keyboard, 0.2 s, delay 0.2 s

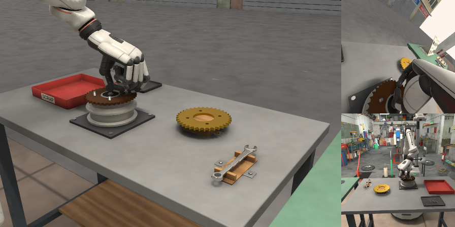R -132 329 920, -1 100 0, 100 0 -8, 0, tips 24 51 154, 26 79 157, 9 62 96, -14 59 85, -30 57 78. Base. Camera 409, -1 39 92, 100 1 0

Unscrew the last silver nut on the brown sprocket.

> q11
